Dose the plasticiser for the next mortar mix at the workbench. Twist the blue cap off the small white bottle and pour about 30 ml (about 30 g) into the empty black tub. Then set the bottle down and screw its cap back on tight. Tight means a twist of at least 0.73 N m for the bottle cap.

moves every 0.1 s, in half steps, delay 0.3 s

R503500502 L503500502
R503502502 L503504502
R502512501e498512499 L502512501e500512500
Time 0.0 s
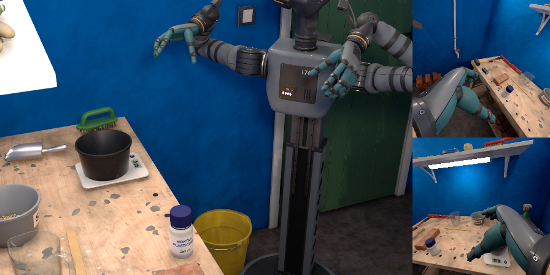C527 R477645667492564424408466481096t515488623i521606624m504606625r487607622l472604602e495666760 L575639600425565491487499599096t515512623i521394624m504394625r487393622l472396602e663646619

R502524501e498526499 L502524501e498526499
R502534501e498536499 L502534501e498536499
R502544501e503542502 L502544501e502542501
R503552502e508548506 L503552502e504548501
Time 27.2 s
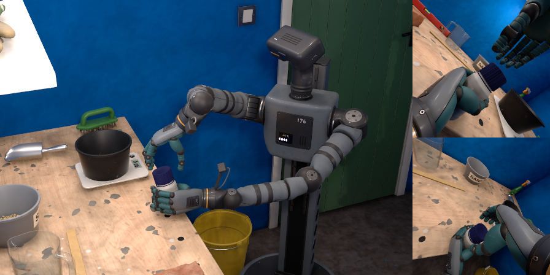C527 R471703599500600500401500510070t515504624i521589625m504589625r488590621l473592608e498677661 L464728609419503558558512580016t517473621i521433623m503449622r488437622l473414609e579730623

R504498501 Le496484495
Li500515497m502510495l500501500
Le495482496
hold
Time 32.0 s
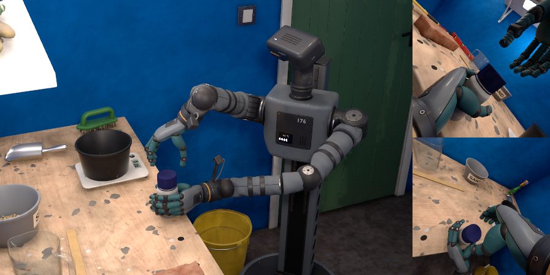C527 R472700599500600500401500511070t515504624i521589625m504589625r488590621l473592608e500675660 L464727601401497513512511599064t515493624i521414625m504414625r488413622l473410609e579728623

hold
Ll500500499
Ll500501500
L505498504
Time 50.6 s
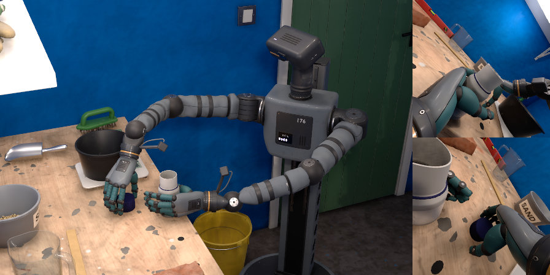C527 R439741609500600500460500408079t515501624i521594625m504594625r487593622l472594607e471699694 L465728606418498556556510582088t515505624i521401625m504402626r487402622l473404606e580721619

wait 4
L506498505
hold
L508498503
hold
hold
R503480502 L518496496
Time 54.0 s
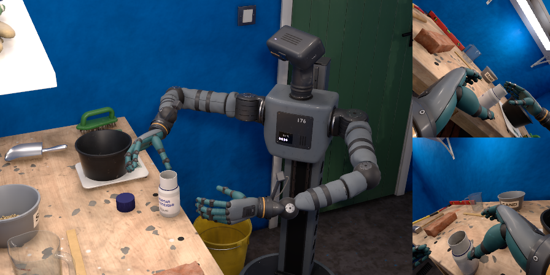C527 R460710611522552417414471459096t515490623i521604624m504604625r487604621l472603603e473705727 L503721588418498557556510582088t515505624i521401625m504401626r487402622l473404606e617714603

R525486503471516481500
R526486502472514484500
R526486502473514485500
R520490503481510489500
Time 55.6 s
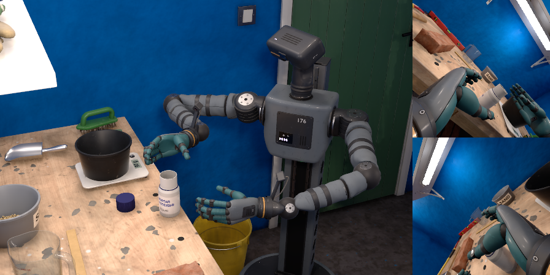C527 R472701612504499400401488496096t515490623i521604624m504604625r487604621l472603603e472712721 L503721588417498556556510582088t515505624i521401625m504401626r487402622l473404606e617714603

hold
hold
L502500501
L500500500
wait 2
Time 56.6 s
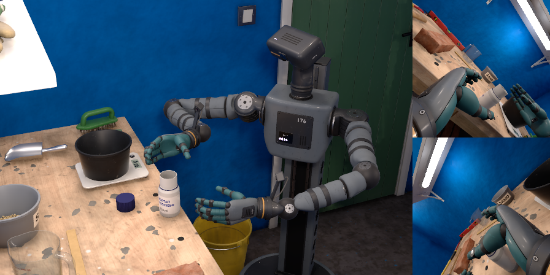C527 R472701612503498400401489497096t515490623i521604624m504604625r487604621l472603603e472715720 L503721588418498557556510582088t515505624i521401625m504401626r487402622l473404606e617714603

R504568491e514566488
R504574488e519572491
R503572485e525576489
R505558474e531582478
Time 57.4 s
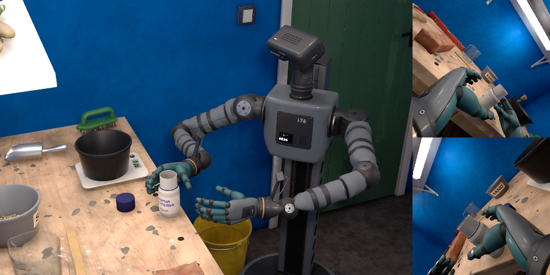C527 R472725605503498400401489497096t515490623i521604625m504604625r487604621l472603603e478737717 L503722588417498556556510582088t515505624i521401625m504401626r487402622l473404606e617714603

R504500468t500504500i500496500m500495500r500495500l501494503e527530460
R503500482t500501500i499500500m500501500e515518476
Rt500511500i500494500m500499500l500497501
Rt500501500i500499500
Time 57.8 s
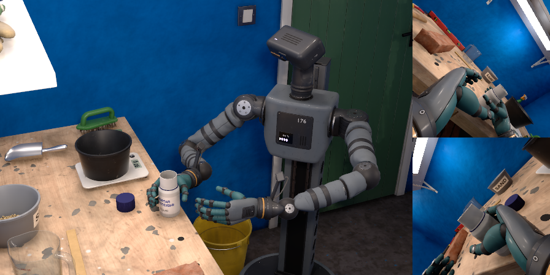C527 R473728595503498400401489497074t515502625i521591626m504591625r487593621l473595607e485749706 L503721588417498556556510582088t515505624i521401625m504401626r487402622l473404606e617714603

Rt500508500i500496500m500496500r500495500l500496501
Rt500500499i500499500m500498500r500497500l500495501
Rt500503500i500496500m500495500r500494500l500493501
Rt500503500i500496500m500495500r500495500l500495500
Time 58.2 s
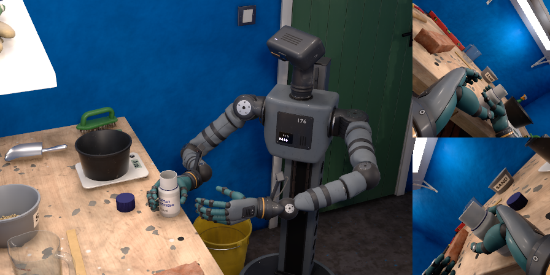C527 R473728593503498400401489497066t515508625i521588626m504590625r487590621l473591608e487752704 L503721588417498556556510582088t515505624i521401625m504401626r487402622l473404606e617714603

Rt500505500i500496500m500495500r500495500l500496500
Rt500504500i500496500m500495500r500495500l500496500
Rt500504500i500495500m500495500r500495500l500496500
Rt500504500i500495500m500495500r500495500l500496500
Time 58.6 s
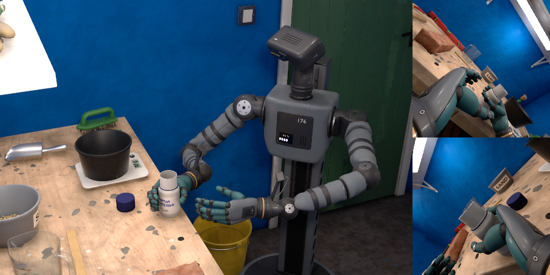C527 R473728593503498400401489497058t515511625i521584626m504585625r487584621l473583609e487751704 L503721588417498556556510582088t515505624i521401625m504401626r487402622l473404606e617714603

Ri500495500m500495500r500495500l500496500
Rt500504500i500495500m500495500r500495500l500496500
Rt500504500i500499500m500495500r500495500l500496500
Rt500499500m500495500r500496500l500496500
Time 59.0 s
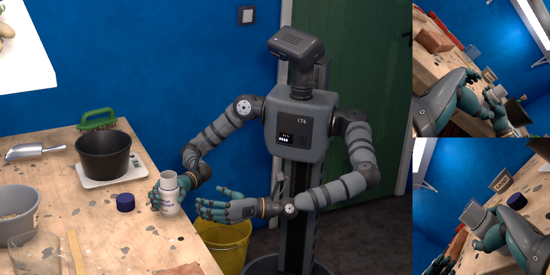C527 R473728593503498400401489497047t515516624i521578626m504579625r487578621l473579609e487751704 L503721588417498556556510582088t515505624i521401625m504401626r487402622l473404606e617714603

Rm500495500r500496500l500499500
Rm500495500r500496500l500501500
Rm500495500r500496500
Rm500495500r500496500
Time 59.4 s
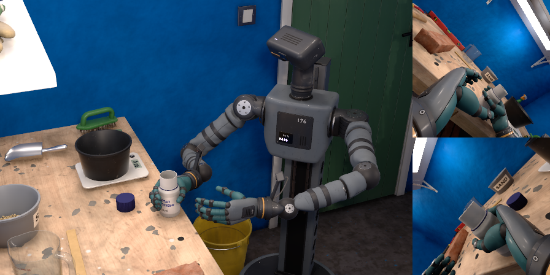C527 R473728593503498400401489497042t515517624i521577626m504573625r487572621l473574609e487751704 L503721588418498556556510582088t515505624i521401625m504401626r487402622l473404606e617714603

Rm500495500r500496500
Rm500495500r500496500
Rm500495500r500496500
Rm500495500r500496500
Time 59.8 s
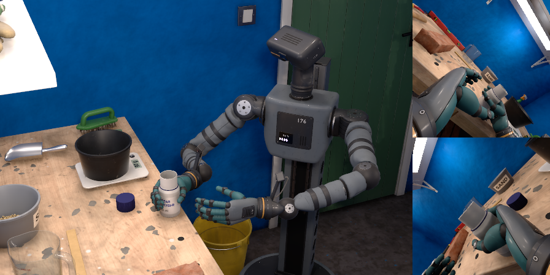C527 R473728593503498400401489497041t515516624i521577626m504567625r487567621l473576609e487751704 L503721588417498556556510582088t515505624i521401625m504401626r487402622l473404606e617714603

Rm500495500r500496500
Rm500495500r500496500
Rm500494500r500501500
Rt501516498i500492499m500497498r501500500
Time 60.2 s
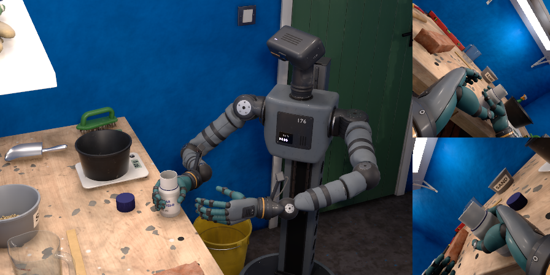C527 R473728593503498400401489497038t515516624i521577626m504560626r487562621l473576609e487751704 L503721588417498556556510582088t515505624i521401625m504401626r487402622l473404606e617714603

Rt503536490i500482496m500493496r500499499l500499500
Rt505550479i499474492m501488493r500494498l500498500
Ri499477493m501486493r500492497l500497500
Rt504538484m501486493l500496500
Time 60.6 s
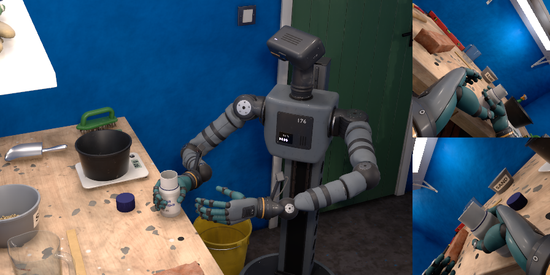C527 R473728593503498400401489497030t515520624i521573625m504557625r488562621l473576609e487751704 L503721588417498556556510582088t515505624i521401625m504401626r487402622l473404606e617714603

Rt503535486i500482496r501493498
Rt503536485l501496500
Rt502537484m500488495l501496500
hold
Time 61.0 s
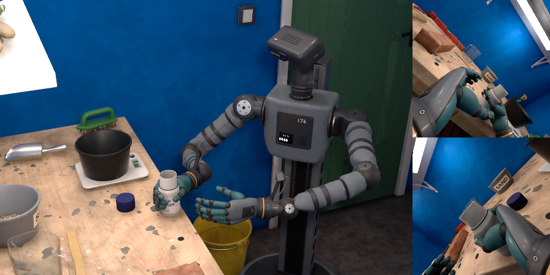C527 R473728593503498400401489497018t517529621i520568623m505555623r487559620l472573609e487751704 L503721588417498556556510582088t515505624i521401625m504401626r487402622l473404606e617714603

Rr500496499
hold
R502498501
hold
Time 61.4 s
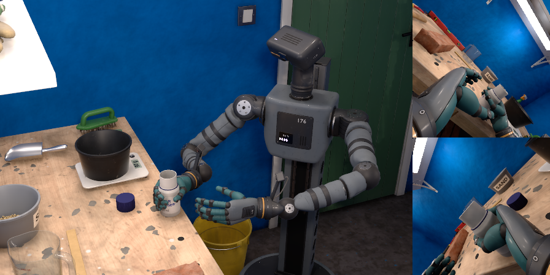C527 R473728593503498400401489497019t517527622i521568623m504555623r488559620l473572609e487751704 L503721588418498556556510582088t515505624i521401625m504401626r487402622l473404606e617714603

hold
R496488509e502502501
R487476518t501538484m501489496r501497499e502502507
R481462526e499498512
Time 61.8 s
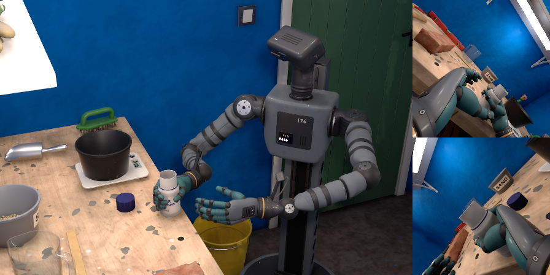C527 R473728593503498400401489497019t517527622i521568623m504555623r487559620l473572609e487751704 L503721588417498556556510582088t515505624i521401625m504401626r487402622l473404606e617714603

R476454532e488486516
R472448534500502503500t501538484m501489494r501495498e476470522
R470446537e471460526
R469444539500502500500e469454529
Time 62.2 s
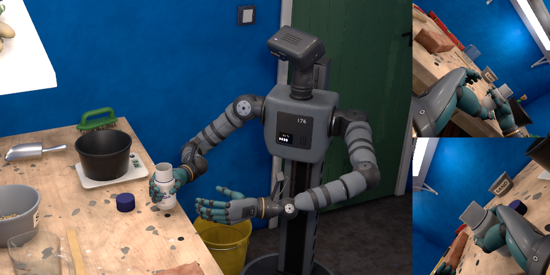C527 R469722597503498400401490497020t517527622i521568623m503555624r488559620l473572609e487751706 L503721588417498556556510582088t515505624i521401625m504401626r487402622l473404606e617714603

R470446537e470450530
R467446538t501538484i500483496m501491496r500494498
R466446540502502501500e484458533
R464450543503502502500e490464535
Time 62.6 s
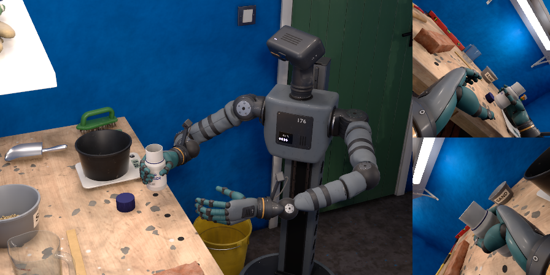C527 R461710605502498400401489499019t516527622i521568623m503554622r488558620l473572609e481743713 L503722588418498557556510582088t515505624i521401625m504401626r487402622l473404606e617714603

R460452548502502504500e492456541
R458456551504502505500t500538484m501491497r501496499l502497499
R455460554508502506500
R451462556510502507500
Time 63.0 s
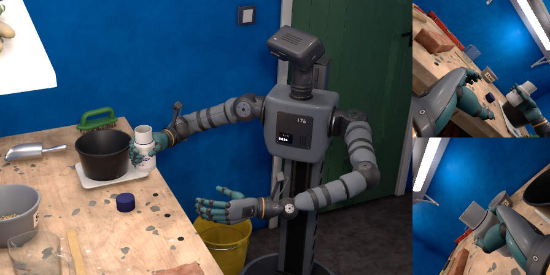C527 R453699614501499400401488499019t516527622i521568623m503554622r488558620l472572609e477733721 L503721588418498556556510582088t515505624i521401625m504401626r487402622l473404606e617714603

R448466561510502510500
R444474566512502511500m501490495r500494498l500498500
R443480567513502512500
R440484568515502513500
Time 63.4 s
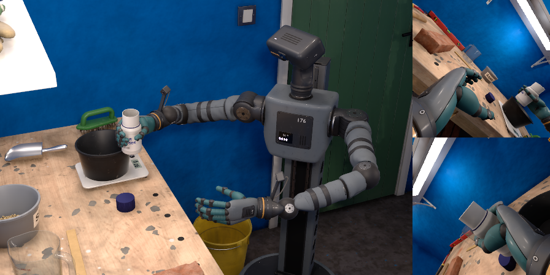C527 R442692625500505400401483499020t515527621i521567623m503555623r488559620l473571608e477725731 L503721588418498556556510582088t515505624i521401625m504401626r487402622l473404606e617714603

R440486568517502515500
R440490568518502516500
R442490569518504516500i500484497m502491497r501495498l501497500
R442490569517504515500
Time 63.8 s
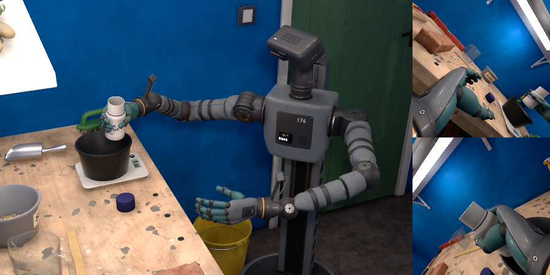C527 R428689640497516401403474498019t514527621i521567623m503554623r487558620l473571608e480725737 L503721588418498556556510582088t515505624i521401625m504401626r487402622l473404606e617714603

R441490566517502515500
R441490566518502516500
R443492565518502516500
R445498561520502517500
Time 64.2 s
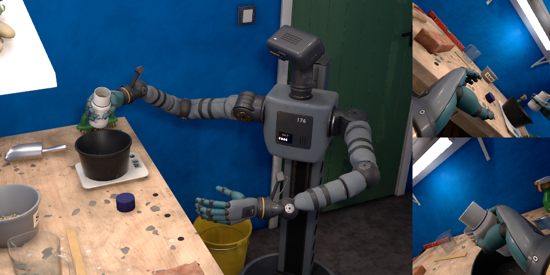C527 R413688655493528404407464496020t515526621i521568623m505555624r488559620l473572608e481723739 L503721588417498556556510582088t515505624i521401625m504401626r487402622l473404606e617714603

R453508554521502518500
R474528533524502518500
R493546510526502519500e502502507
R505554496527502520500t502538485i499483496r501494498l500497500
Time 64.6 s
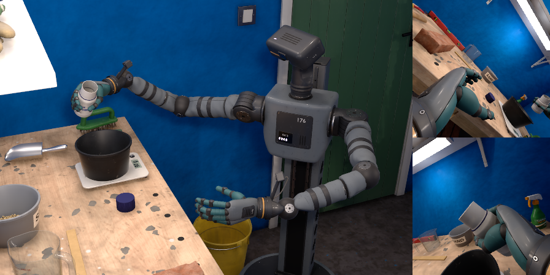C527 R400688669488540409411454491020t515526621i521568623m505555624r488559620l473572608e478719737 L503721588417498556556510582088t515505624i521401625m504401626r487402622l473404606e617714603

R510550493527502520500t506543480i499479493m500487494r500497500l499497501
R510532493524500518500
R509518494523500517500
R509508494523500517500
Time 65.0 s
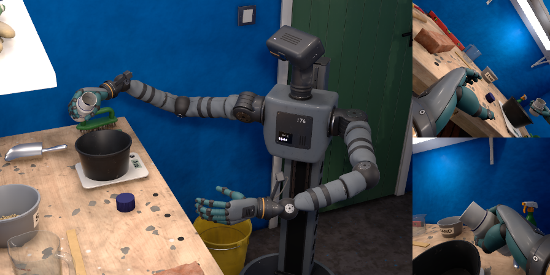C527 R397699671481554418419445482020t515526622i521568623m505555624r488559620l473572608e479720738 L503722588417498556556510582088t515505624i521401625m504401626r487402622l473404606e617714603

R508502496521500515500
R507498498519500514500
R507498498518500513500
R507498498513500509500
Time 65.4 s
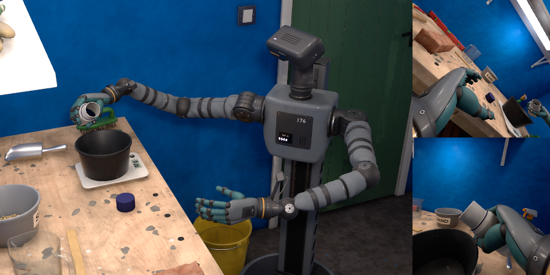C527 R398704670473565429426438472018t517527621i521566622m505554623r488559621l473571609e480721739 L503721588417498556556510582088t515505624i521401625m504401626r487402622l473404606e617714603

R506498499510498507500
hold
R504496501502500501500
hold
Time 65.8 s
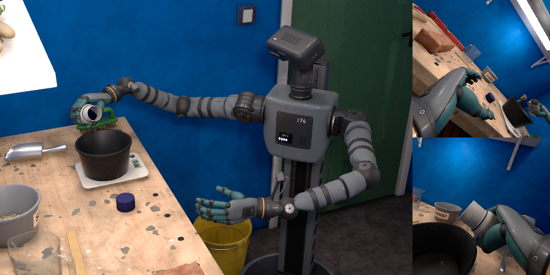C527 R398704670467570436432436465019t517527621i521566622m505554623r488559621l473571609e479721739 L503721588417498556556510582088t515505624i521401625m504401626r487402622l473404606e617714603

hold
hold
hold
R503498502
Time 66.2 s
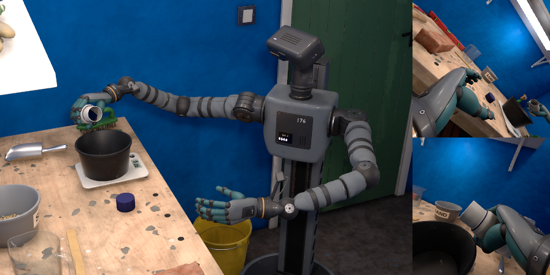C527 R398704670466570437433436464019t517527621i521566622m505554623r488559621l473571609e479720738 L503721588417498556556510582088t515505624i521401625m504401626r487402622l473404606e617714603

hold
hold
hold
hold
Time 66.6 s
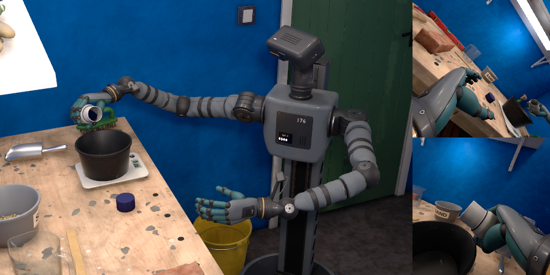C527 R398704670467570437433436464019t517527621i521566622m505554623r488559621l473571609e479720738 L503721588417498556556510582088t515505624i521401625m504401626r487402622l473404606e617714603

hold
hold
R504496501503500502500
R504496501506500505500
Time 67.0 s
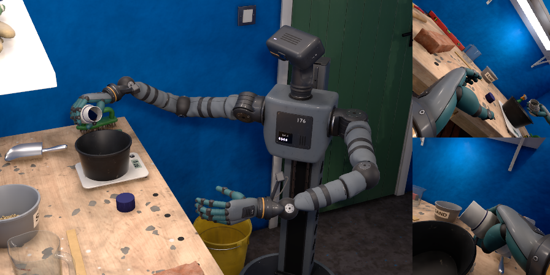C527 R398704670467570437433436464019t517527621i521566622m505554623r488559621l473571609e479720738 L503721588417498556556510582088t515505624i521401625m504401626r487402622l473404606e617714603

hold
hold
R503498502
R503498502502500501500
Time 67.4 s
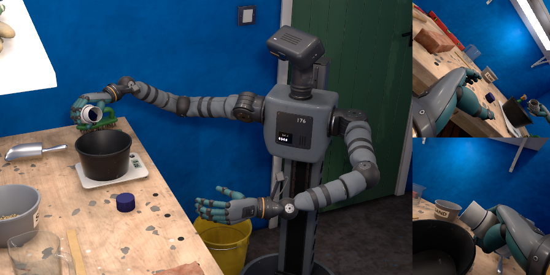C527 R398704670465571439434435462019t517527621i521566622m505554623r488559621l473571609e479720738 L503721588417498556556510582088t515505624i521401625m504401626r487402622l473404606e617714603

R503496502505500504500
R504496501506500505500
R504496501
hold
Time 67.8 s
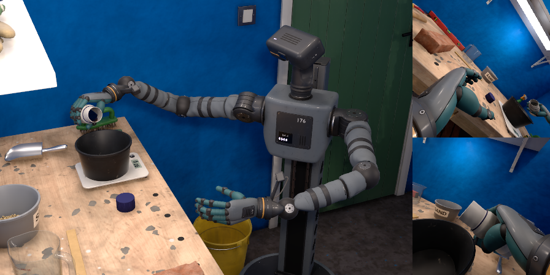C527 R398704670465572440434435462019t517527621i521566622m505554623r488559621l473571609e479720738 L503721588417498556556510582088t515505624i521401625m504401626r487402622l473404606e617714603

hold
hold
R503496502503500502500
R503496502506500505500
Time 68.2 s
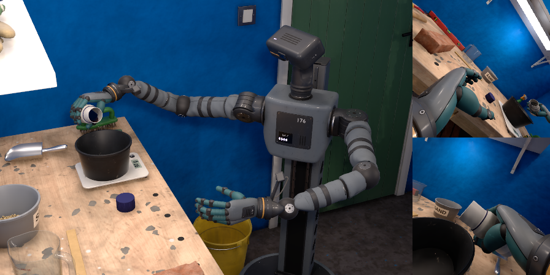C527 R398704670463572442435435460019t517527621i521566622m505554623r488559621l473571609e479720738 L503721588417498556556510582088t515505624i521401625m504401626r487402622l473404606e617714603

hold
hold
hold
hold
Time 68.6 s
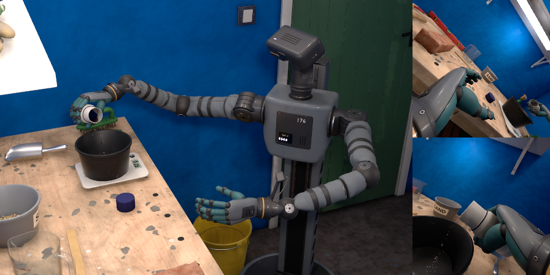C527 R398704670462573443437435458019t517527621i521566622m505554623r488559621l473571609e479719738 L503721588417498556556510582088t515505624i521401625m504401626r487402622l473404606e617714603

R504496501503500502500
R504496501505500504500
hold
hold
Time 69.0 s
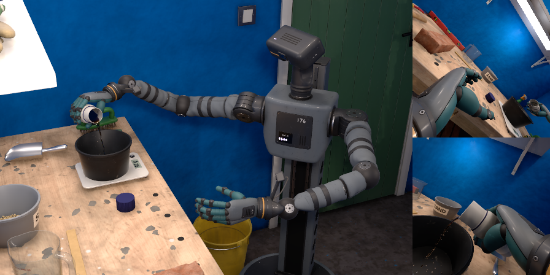C527 R398704670462573444437435458019t517527621i521566622m505554623r488559621l473571609e479719738 L503721588417498556556510582088t515505624i521401625m504401626r487402622l473404606e617714603

R503496502502500501500
R503496502503500502500
hold
hold
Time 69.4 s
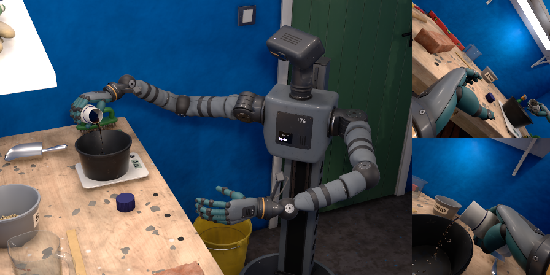C527 R398704670461574445438435457019t517527621i521566622m505554623r488559621l473571609e479719738 L503721588417498556556510582088t515505624i521401625m504401626r487402622l473404606e617714603

hold
hold
hold
hold
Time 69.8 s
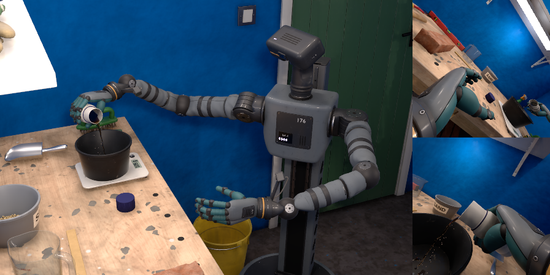C527 R398704670460574446438435456019t517527621i521566622m505554623r488559621l473571609e479719738 L503721588417498556556510582088t515505624i521401625m504401626r487402622l473404606e617714603

hold
hold
hold
hold
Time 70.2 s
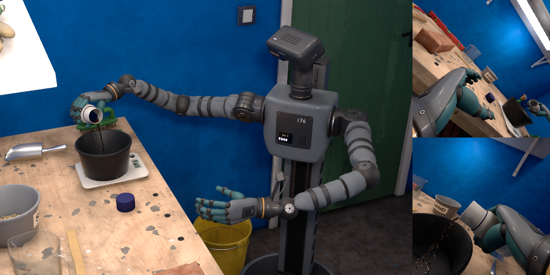C527 R398704670460574446438435456018t517527621i521566622m505554623r488559621l473571609e479719738 L503721588417498556556510582088t515505624i521401625m504401626r487402622l473404606e617714603

hold
hold
Re495506489
Re495514484
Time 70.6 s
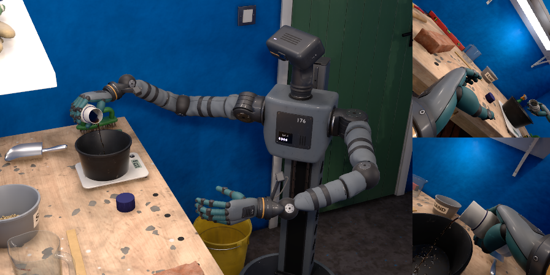C527 R398704670460574446438435456018t517527621i521566622m505554623r488559621l473571609e479719738 L503721588417498556556510582088t515505624i521401625m504401626r487402622l473404606e617714603

Re495512484
Re495510484
Re496512482
Re494514478
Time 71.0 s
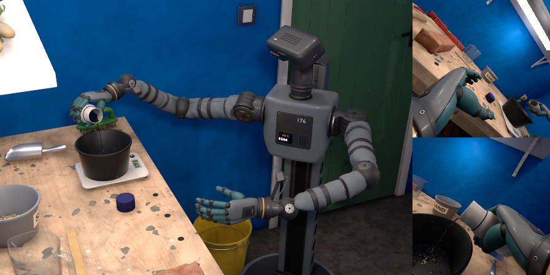C527 R398704670460574446438435456018t517527621i521566622m505554623r488559621l473571609e478721736 L503722588417498556556510582088t515505624i521401625m504401626r487402622l473404606e617714603

hold
Re496510482
R503496502494500495500
R503496502484500488500
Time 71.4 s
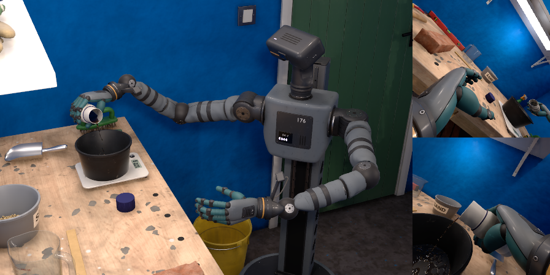C527 R398704670460574446438435456018t517527621i521566622m505554623r488559621l473571609e478724732 L503722588417498556556510582088t515505624i521401625m504401626r487402622l473404606e617714603

R501498506477500483500
R501494506473500480500
R501494506471500479500
R501494506473500480500
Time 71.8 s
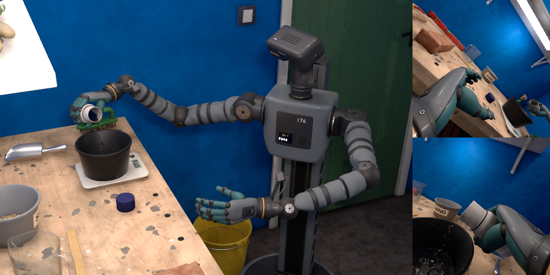C527 R398704670465572440434436461018t517527621i521566622m505554623r488559621l473571609e477726730 L503721588417498556556510582088t515505624i521401625m504401626r487402622l473404606e617714603

R500488507473500480500
R500478507473500480500
R498464509474502481500
R497450510474500481500
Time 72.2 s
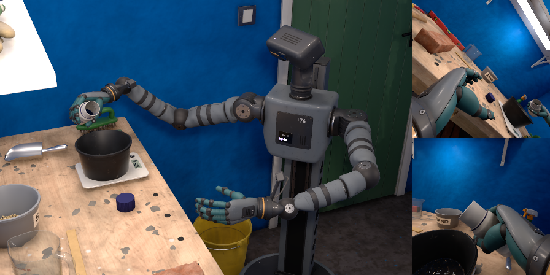C527 R398702671476562425424440475018t517527621i521566622m505554623r488559621l473571609e477728728 L503721588417498556556510582088t515505624i521401625m504401626r487402622l473404606e617714603

R505444504474500481500
R516446492476500482500
R535464469479500485500
R555486449482498487500
